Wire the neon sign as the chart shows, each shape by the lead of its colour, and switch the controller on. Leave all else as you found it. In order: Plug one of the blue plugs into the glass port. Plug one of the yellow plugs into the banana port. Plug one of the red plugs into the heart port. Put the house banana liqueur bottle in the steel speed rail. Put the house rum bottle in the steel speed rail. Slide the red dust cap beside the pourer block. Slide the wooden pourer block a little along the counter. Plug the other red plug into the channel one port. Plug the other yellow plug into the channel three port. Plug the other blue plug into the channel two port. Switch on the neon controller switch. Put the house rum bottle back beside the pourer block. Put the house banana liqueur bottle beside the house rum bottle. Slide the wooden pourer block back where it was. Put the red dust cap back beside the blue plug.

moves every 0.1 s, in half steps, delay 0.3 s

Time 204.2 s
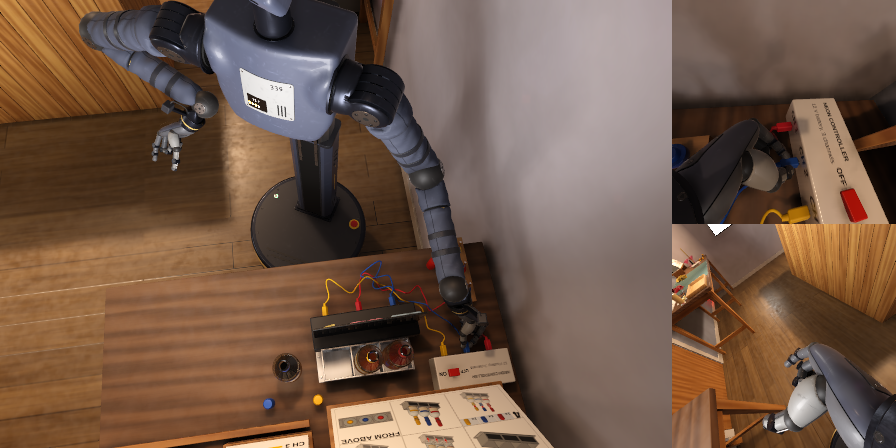C569 R385796414474556421421535551053t515500624i515593625m506543574r490540566l478539559e357732473 L604826287486571431410462479001t513464624i516442625m507455563r490457556l478458550e570768392

L497498486
L496498493497502499500e506496503
R500500496 L497498502
L497498504
hold
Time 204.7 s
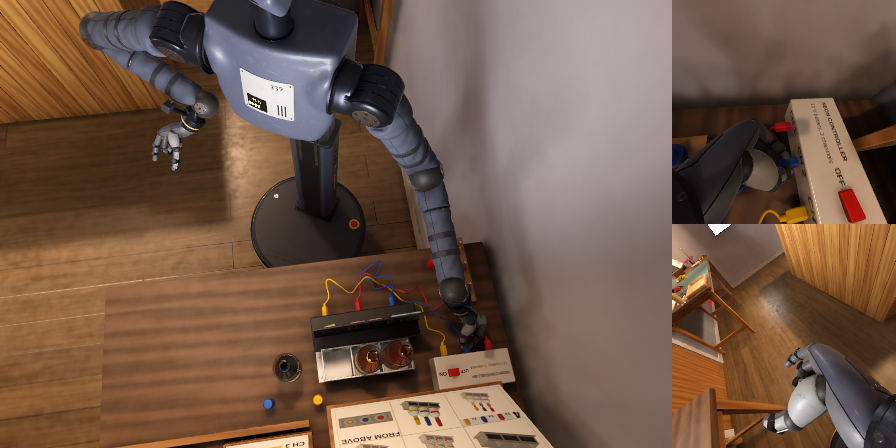C569 R385796414474556421421535551053t515500624i515593625m506543574r490540566l478539559e357732473 L604826288486571431410462479001t513464624i516441625m507455563r490457556l478458550e570767392

L497498499500500500500
hold
Lt504479492i504521491
L498498497t501493498i501508498
L497498495t500501500i499499500
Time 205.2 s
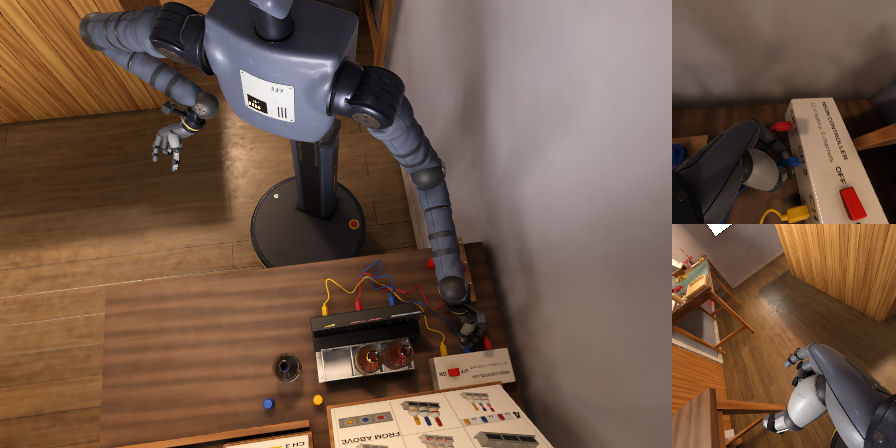C569 R385796413474556422421535551053t515500624i515593625m506543574r490540566l478539559e357732473 L604826288486571431410462480001t514464624i516441625m507455563r490457556l478458550e570767393

Lt500502500i499498500
Lt501503500i500498500
Lt500504500i500497499
L500502500t500505500i499496499m500502503r500500503l500502504
Lm500501504r500501504l501503504
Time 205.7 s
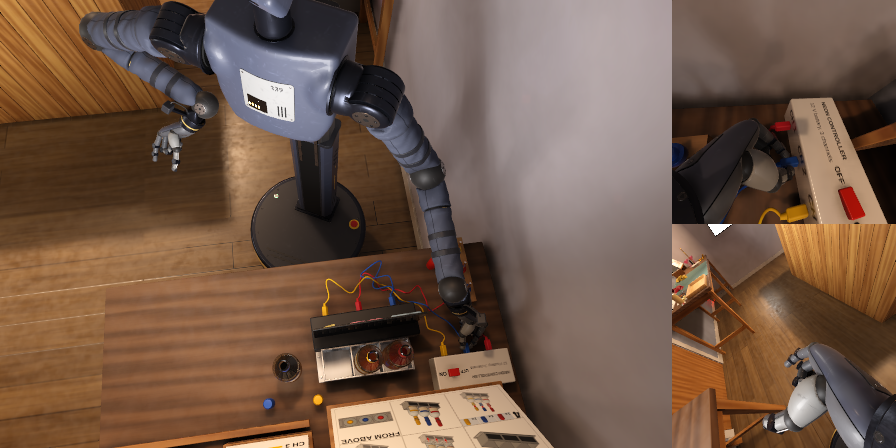C569 R385796414474556422421535551053t515500624i515593625m506543574r490540566l478539559e357732473 L603826287486571431410462480005t514466624i515438626m507455563r490457556l478458550e570767393

Li500499500m500500505r500502507l500501504
L501498502m500500504r500501504l500500502
L503488510m500502505r500499503l500500502
L504474519500502500500m500502504r500500502
L500456521498510497500m500501503r500500502l501500502
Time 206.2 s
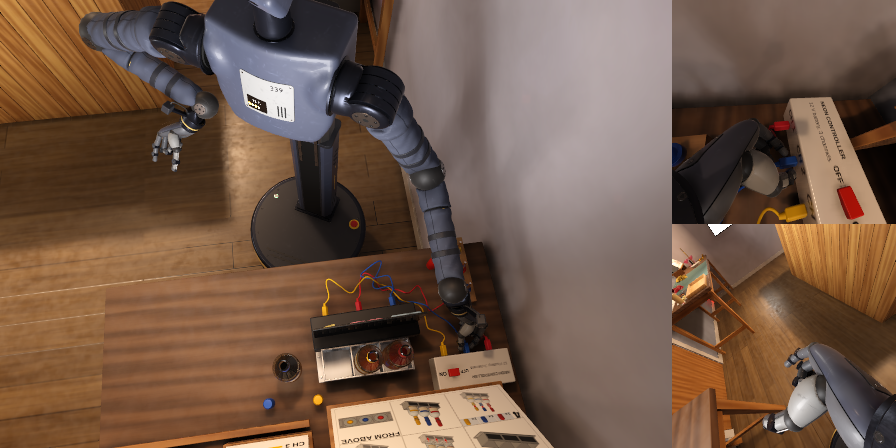C569 R385796413474556422421535551053t515500624i515593625m506543574r490540566l478539559e357732473 L603826287486571431410462480011t514471624i515434625m507456567r490459560l478460554e570767393

L494442517494520494500t501497500i500503500m499499503r500501503l501501503
L485442506491528491500t501496500i500504500r500501502
L478452494490532490500e535474531
L471466477490534487500t500497500i500504500l500500501e534474511
L465480467491534489500t500497500i500504500
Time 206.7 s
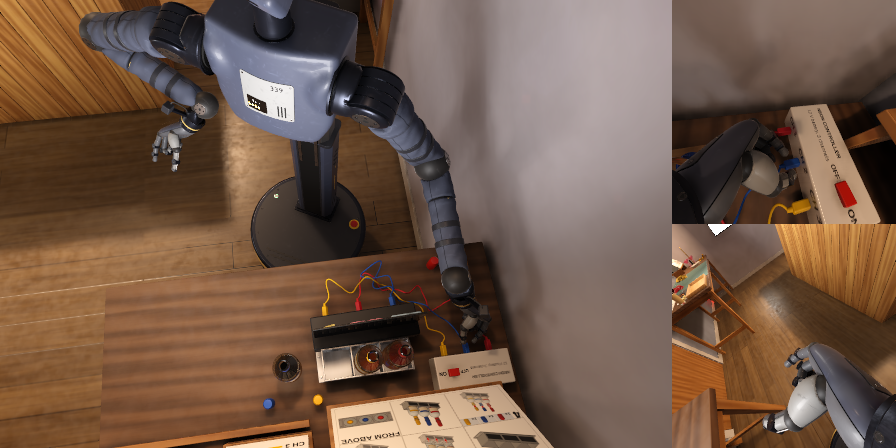C569 R385796413474556422421535551053t515500624i515593625m506543574r490540566l478539559e357732473 L603817291482570431407464488009t515470624i515435625m506458573r490459565l479461558e574765400

L464488460491532491500t500498499i500503499
L466492464491528491500t501489497i502511497m500500498r500500498l500499498
L472494470493522492500t500499500i500502500m501500500r500500499l500499500
L479496479494516494500t500494498i501506498m500500499r500500498l500500499
L490496490t499504502i499495502m500500501r500500501l500500501
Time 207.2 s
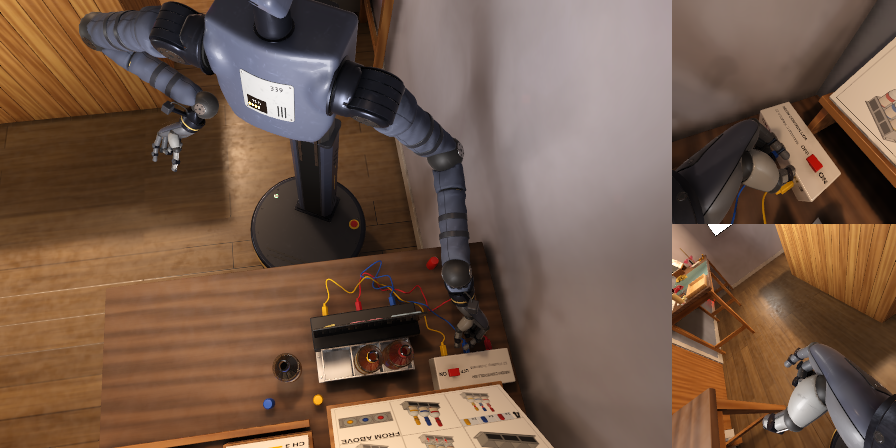C569 R385796413474557422421535551053t515500624i515593625m506543574r490540566l478539559e357732473 L594809284467566433406475522000t515465624i516442625m506457574r490460566l479461560e582759401

L496500497500502500500t500499500i500501500
Lt501494498i501507498m500500497r500499498l501500498
Lt500503501i500498501m500500501r500500501l501500500
hold
Li499495501
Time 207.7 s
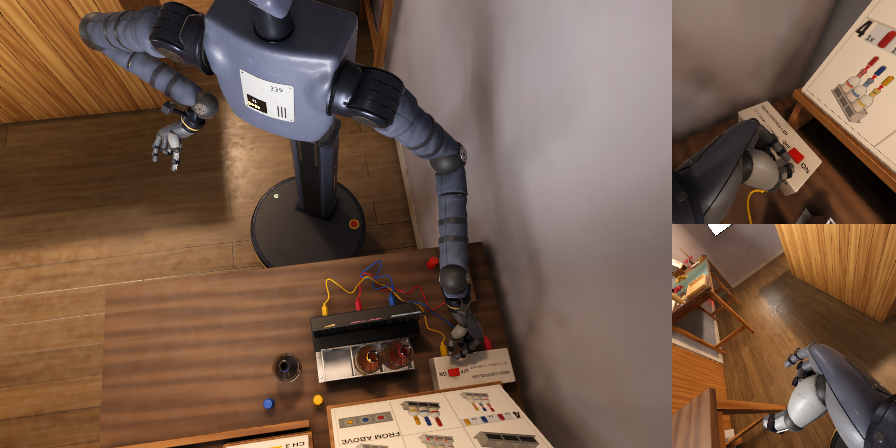C569 R385796413474557422421535551053t515500624i515593625m506543574r490540566l478539559e357732473 L590808280463565434407479531000t515462624i516444625m506457574r490460565l478461559e583759399

hold
hold
hold
L498504485
L494510469
L492516461
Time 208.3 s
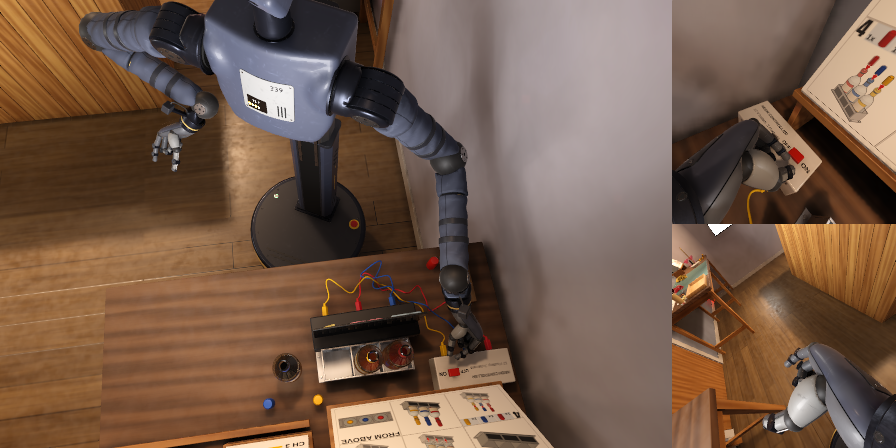C569 R385796413474556422421535551053t515500624i515593625m506543574r490540566l478539559e357732473 L590808280463566434407479531000t515465624i516443625m506457575r490460566l479461559e583759399

L492522465
L495524478
L498522492
L500518500
L499514503
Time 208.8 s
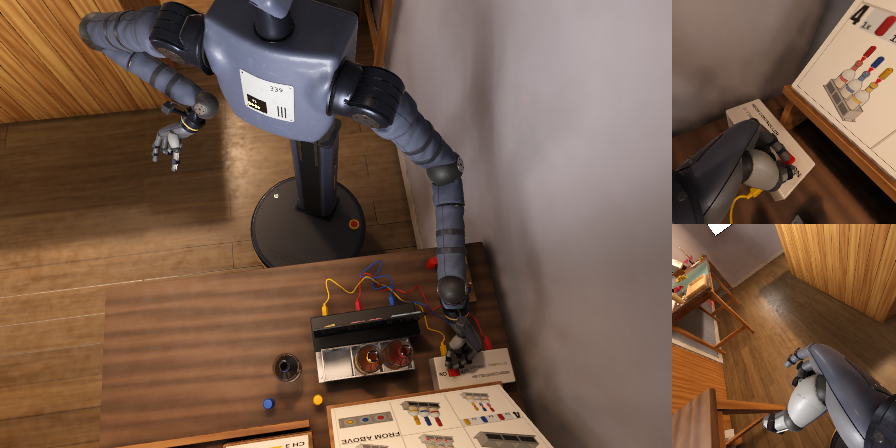C569 R385796413474557422421535551053t515500624i515593625m506543574r490540566l478539559e357732473 L588812272463566434407479531000t515465624i516442625m506457575r490460566l479461559e579761391

L499514503500500500500
Li499497501
L501506502i499496502
Li499495502
L501502502i499494502e507496501
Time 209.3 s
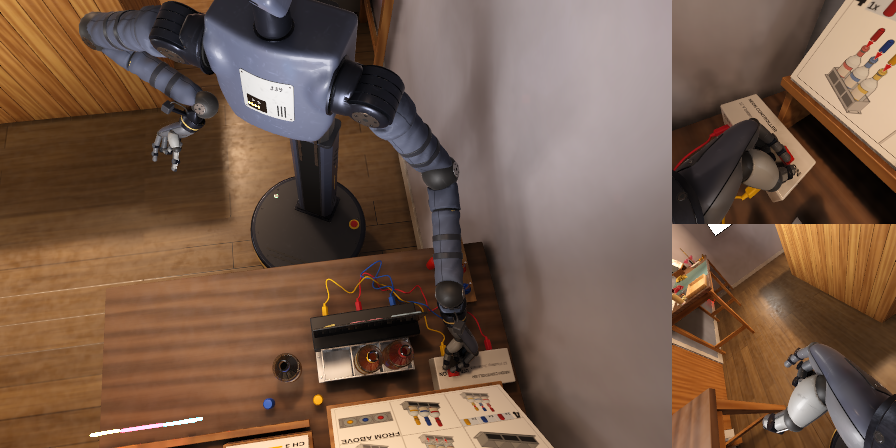C569 R385796414474556422421535551053t515500624i515593625m506543574r490540566l478539559e357732473 L588815272463565434407479532000t515465624i516445624m506457575r490460566l479461559e578762390

L502484508i499493502e515490510
L503460514503498496500i499493502e521486521
L504436519507496487500i500498500
L505424520511490478500i500502499
L504432516512488473500
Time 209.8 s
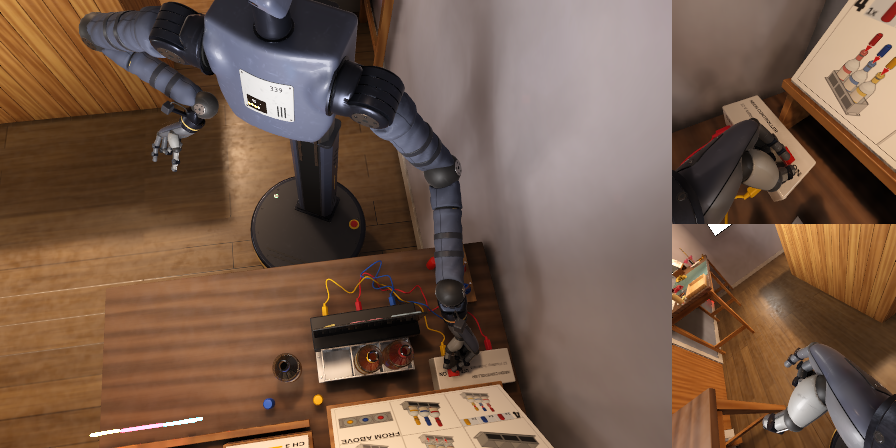C569 R385796413474557422421535551053t515500624i515593625m506543574r490540566l478539559e357732473 L588812273463565434407479531001t515465625i516440626m506457575r490460566l479461559e579761391

L505448509515486469500
L505458504515486469500i500501500
L506460503515486469500e502494471
L505462504515486469500
L503462505514486472500
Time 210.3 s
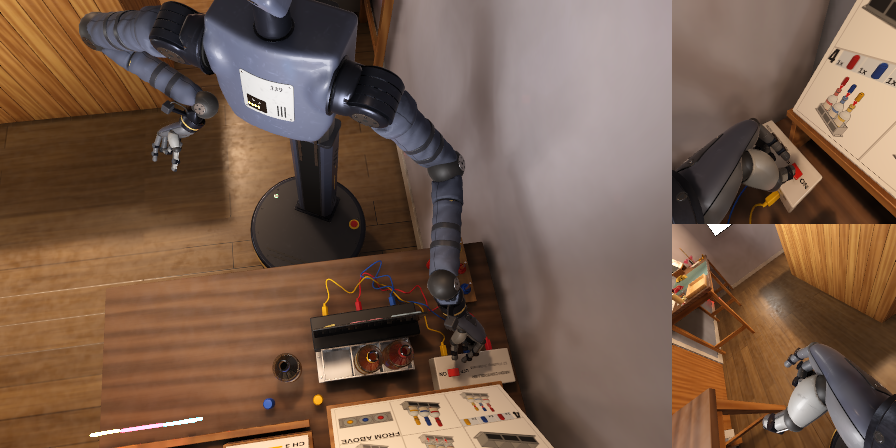C569 R385796414474556422421535551053t515500624i515593625m506543574r490540566l478539559e357732473 L590796278486578439402498520001t515465625i516441626m506457575r490460566l479461559e581760393

L503464505512486473500
L503468505511488475500
L502476503510492481500
L503484501508494486500
L503492501
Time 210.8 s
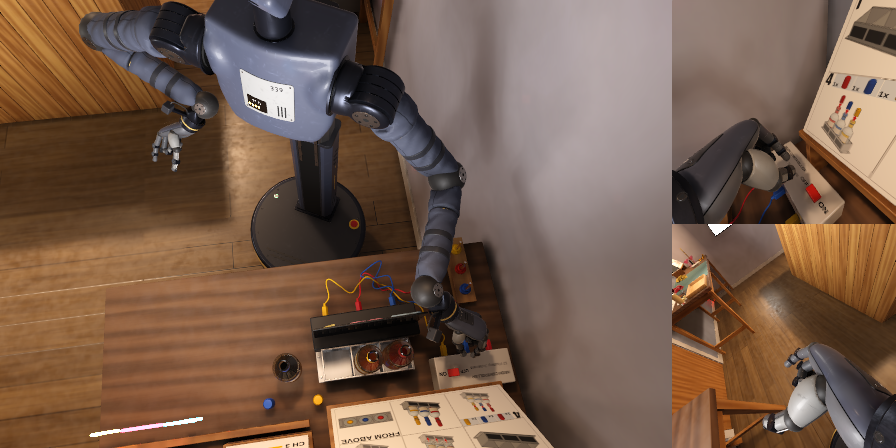C569 R385796413474556422421535551053t515500624i515593625m506543574r490540566l478539559e357732473 L593786280518585451404525508001t515465625i516442626m506457575r490460566l479461559e581759384

L501498502501498497500
hold
hold
hold
Lt500505501i500493501m500500504r500500501
